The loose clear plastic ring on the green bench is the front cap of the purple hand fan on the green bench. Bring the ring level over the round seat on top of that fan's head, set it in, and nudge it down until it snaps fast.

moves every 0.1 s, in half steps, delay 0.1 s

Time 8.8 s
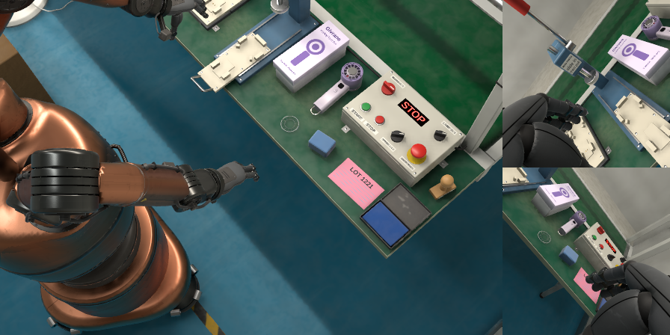C566 R471818380500600500577500563081t513490603i518589604m503590605r489590602e421706340 L445813484500600500422500437081t513510603i518411604m503411605r489410602e381712439

hold
Rm500499500
Ri498500500m500484499r500491501
Ri496500500m500463488r500464495
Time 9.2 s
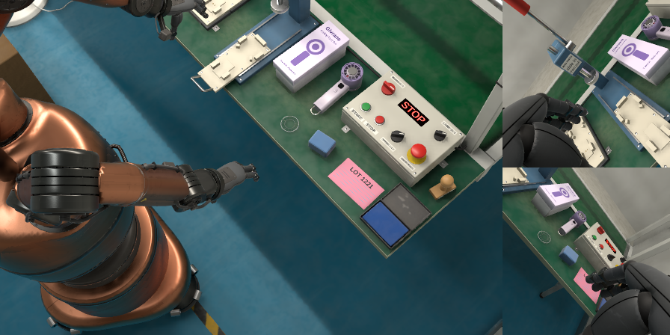C566 R471818380500600500577500563081t513490603i518589604m503589605r489590602e421706340 L445813484500600500422500437081t513510603i518411604m503411605r489410602e381712439

Ri496500500m501452468r502446473
Ri497500500m502463463r502456456
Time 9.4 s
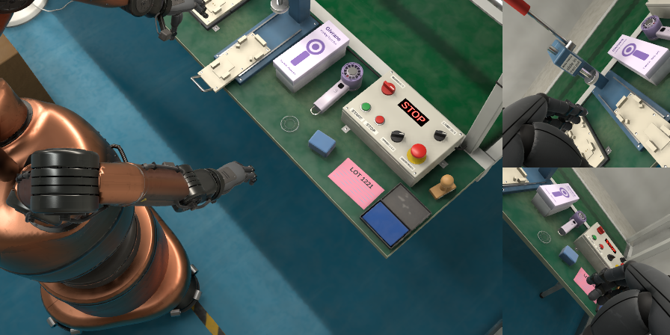C566 R471818380500600500577500563069t513490603i514589604m504553594r489555597e421706340 L445813484500600500422500437081t513510603i518411604m503411605r489410602e381712439

Rm502483472r502479460
hold
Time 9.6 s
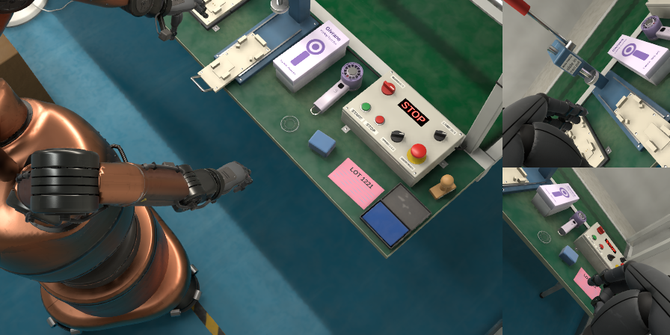C566 R471818380500600500577500563061t513490603i513589604m505538573r491534570e421706340 L445813484500600500422500437081t513510603i518411604m503411605r489410602e381712439

Rm500499494
Rt500501500i500499500m500500496r500500497
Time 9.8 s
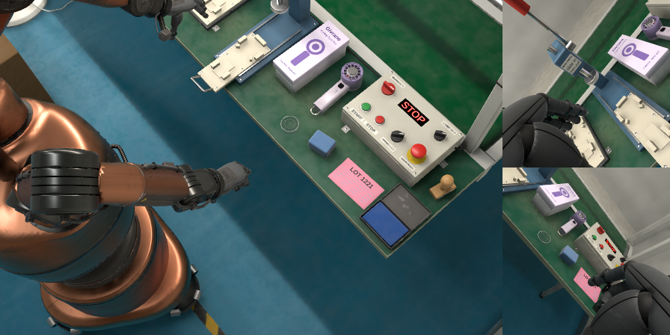C566 R471818380500600500577500563061t513489603i513589604m505537565r491534557e421706340 L445813484500600500422500437081t513510603i518411604m503411605r489410602e381712439

R499500502t500510501i500490501
R501500504502502501500t500513503i500488503m500500498r500500498
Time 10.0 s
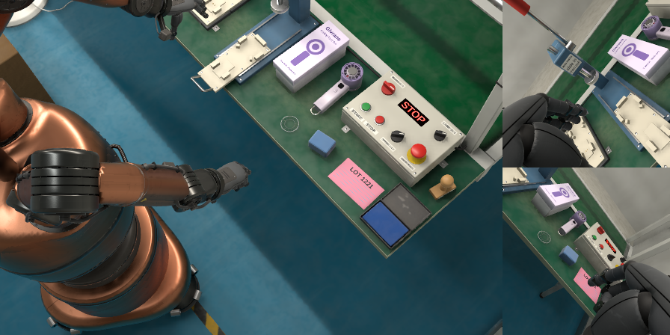C566 R471818380500600500577500563059t513490603i513588604m505537563r491534556e421706340 L445813484500600500422500437081t513510603i518411604m503411605r489410602e381712439

R505498510504504501500t500508501i500493501r500500499
R508498515504506501500t500510501i500490501m500500499
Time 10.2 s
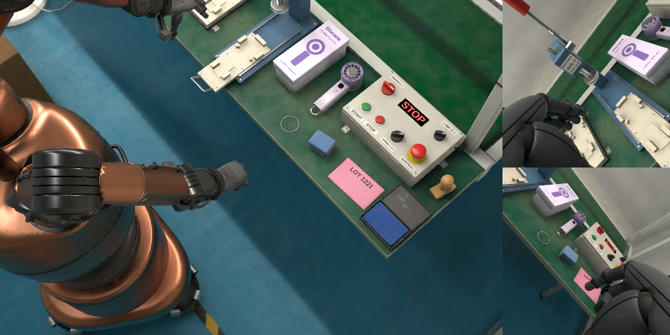C566 R471818381500600501578500562047t513499605i513579606m505537562r491534555e421707340 L445813484500600500422500437081t513510603i518411604m503411605r489410602e381712439

R511500520506508500500t501519500i501480500m500500497r500500498
R514500523508510500500t500502500i500497500m500501500r501500500
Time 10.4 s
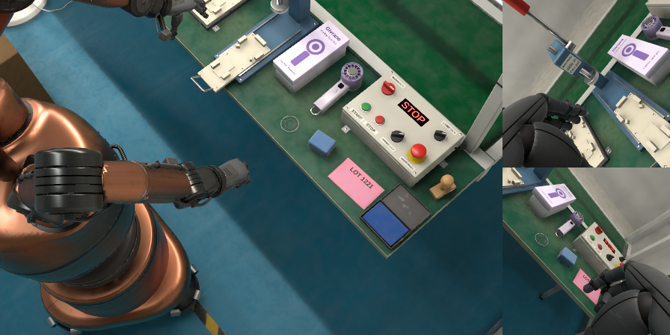C566 R472818383499600503580499560039t513503605i513574606m505537562r491534555e422707340 L445813484500600500422500437081t513510603i518411604m503411605r489410602e381712439

R517500528510514503500t499493499i499508499m500500501r500500501
R517500532511516503500t499489499
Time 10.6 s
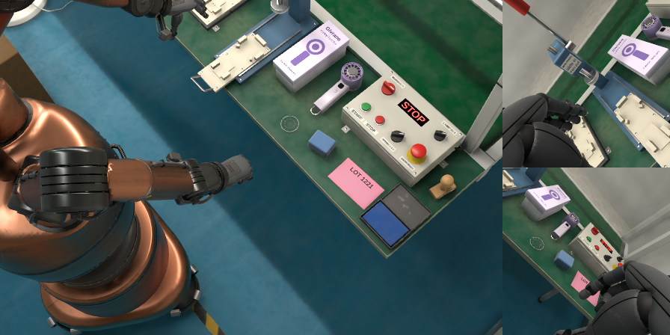C566 R474818386499600506582497557030t513510606i513568607m505537561r492534554e424708341 L445813484500600500422500437081t513510603i518411604m503411605r489410602e381712439

R519498539514516502500t500493499
R521500542514516502500
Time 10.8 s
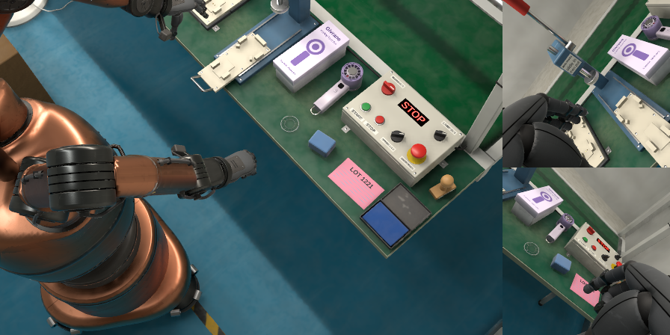C566 R476818390498599511586496551043t512502605i513577606m505537562r491534556e426709342 L445813484500600500422500437081t513510603i518411604m503411605r489410602e381712439

R522500544516518503500
R523500547516520503500
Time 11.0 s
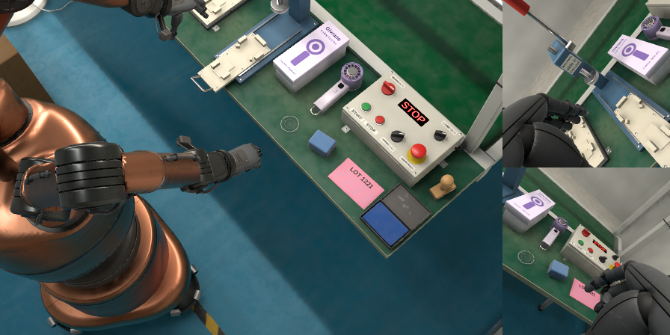C566 R479818396498598518590494544045t513500605i512578606m505537562r491534556e430711344 L445813484500600500422500437081t513510603i518411604m503411605r489410602e381712439

R525500549518522503500
R527498550518522503500
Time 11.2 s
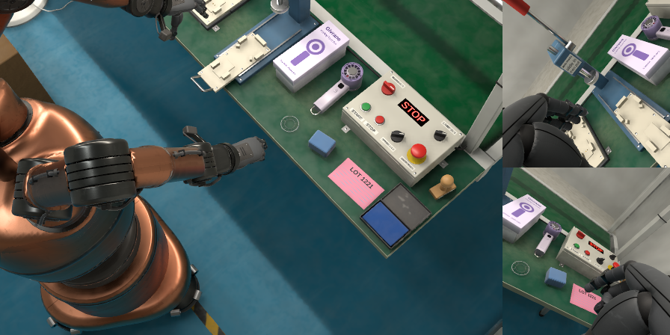C566 R481818400498597523592493538045t513500605i512578606m505537562r491534556e432711345 L445813484500600500422500437081t513510603i518411604m503411605r489410602e381712439

R527498550518522503500
R526500552518522501500
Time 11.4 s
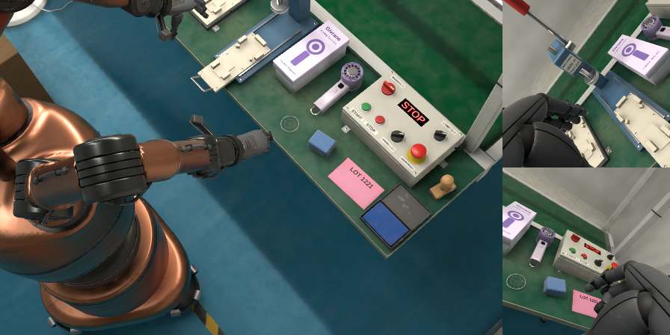C566 R485818407500595531596492527045t513500605i512578606m505537562r491534556e437714349 L445813484500600500422500437081t513510603i518411604m503411605r489410602e381712439

R526502552518524501500
R526500552518524503500
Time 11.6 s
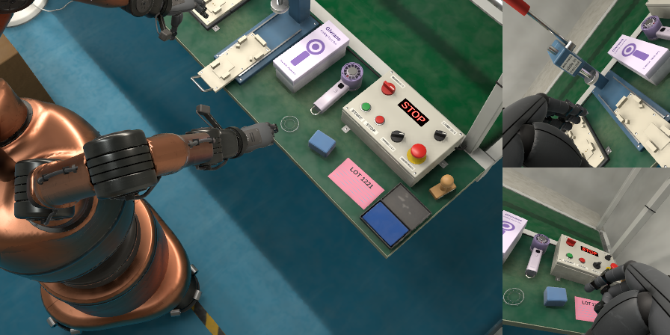C566 R488818413502593537598491518045t513500605i512578606m505537562r491534556e440717352 L445813484500600500422500437081t513510603i518411604m503411605r489410602e381712439

R526500552518522503500
R526500552518522503500
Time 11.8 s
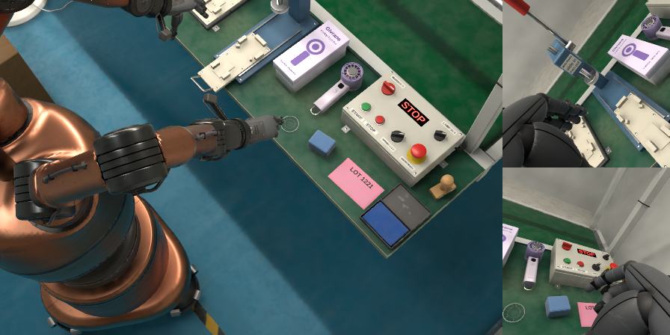C566 R490818418503591542599491511045t513500605i512578606m505537562r491534556e441718353 L445813484500600500422500437081t513510603i518411604m503411605r489410602e381712439

R526502552518522503500
R524500551518520503500
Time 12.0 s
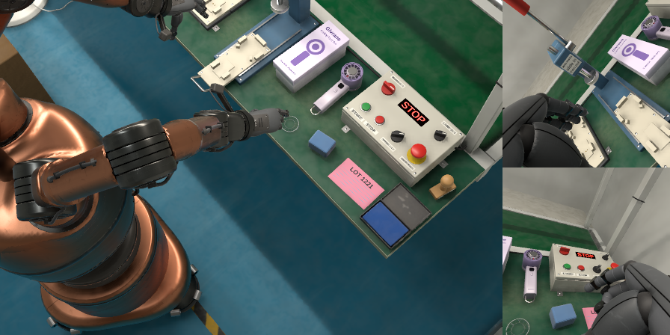C566 R494818425507587549600492500045t513500605i512578606m505537562r491534556e446721358 L445813484500600500422500437081t513510603i518411604m503411605r489410602e381712439

R523500549516520503500
R522500544516520503500e522526523
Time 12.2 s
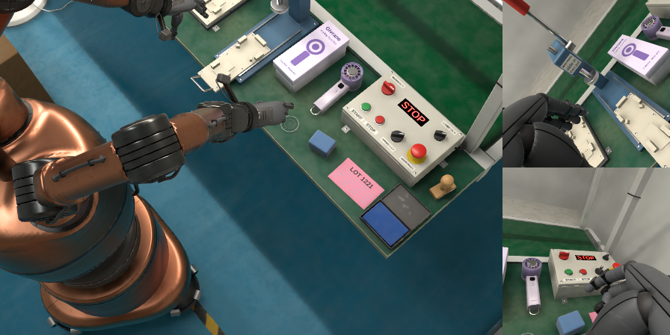C566 R497818430509584554600494492045t513500605i512578606m505537562r491534556e448724361 L445813484500600500422500437081t513510603i518411604m503411605r489410602e381712439

R519500541514518502500e521526521
R520500537514516502500
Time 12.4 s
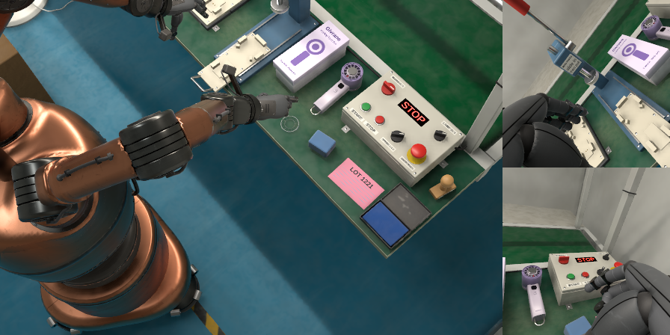C566 R499818435512581557599496485045t513500605i512578606m505537562r491534556e450727363 L445813484500600500422500437081t513510603i518411604m503411605r489410602e381712439

R517500534512516502500
R515500532510514501500
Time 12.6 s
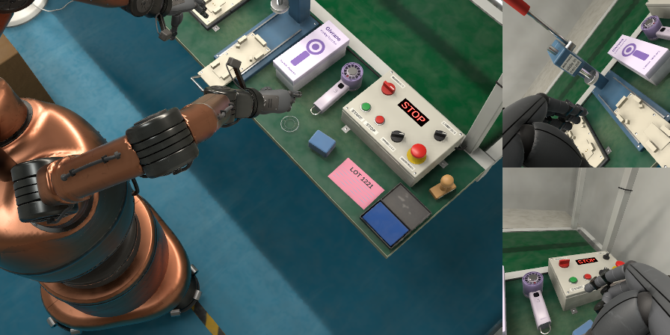C566 R501818438514579560598497480045t513500605i512578606m505537562r491534556e451728365 L445813484500600500422500437081t513510603i518411604m503411605r489410602e381712439

R513498527508510500500
R510498522508508500500
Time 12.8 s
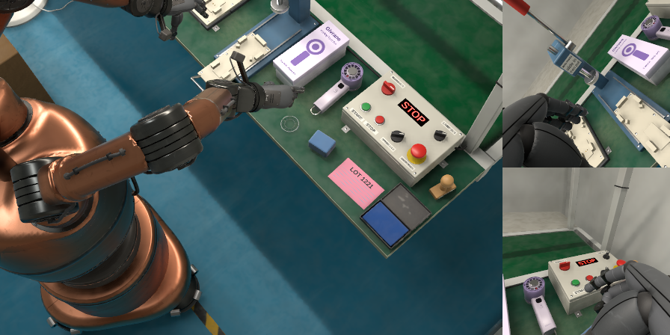C566 R503818442517577562597498476045t513500605i512578606m505537562r491534556e453730367 L445813484500600500422500437081t513510603i518411604m503411605r489410602e381712439

R508498515506508502500
R505500510504506501500
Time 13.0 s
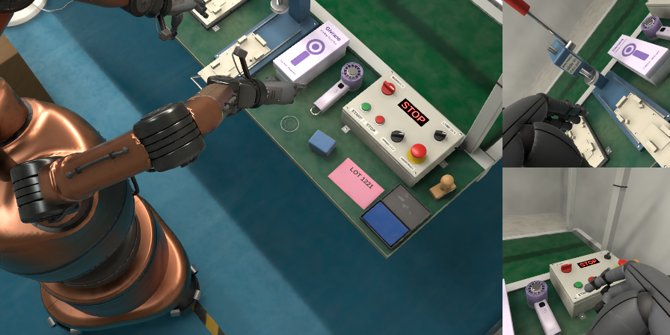C566 R504818444519575563596499473045t513500605i512578606m505537562r491534556e453731369 L445813484500600500422500437081t513510603i518411604m503411605r489410602e381712439

hold
R499500502
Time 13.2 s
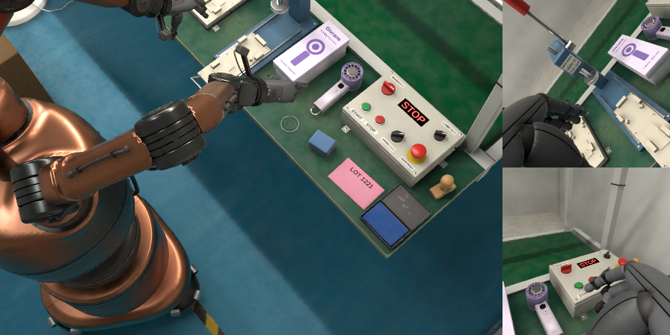C566 R505818445519574564596500471045t513500605i512578606m505537562r491534556e454732370 L445813484500600500422500437081t513510603i518411604m503411605r489410602e381712439

hold
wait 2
R500506500e501508498 L498506499e498508499
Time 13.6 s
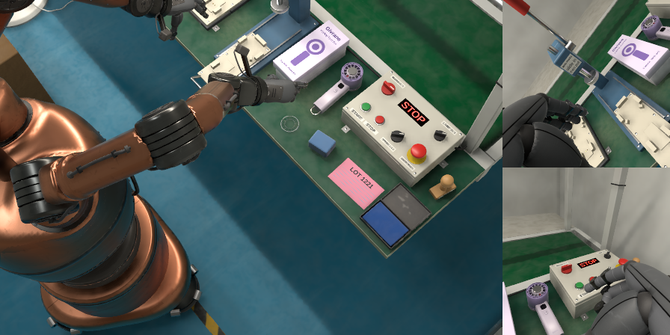C566 R505818445520574564596500471045t513500605i512578606m505537562r491534556e454732370 L445813484500600500422500437081t513510603i518411604m503411605r489410602e381712439

R500518500e501520498 L498518499e498520499
R498532499e500532500 L500532500e500534500
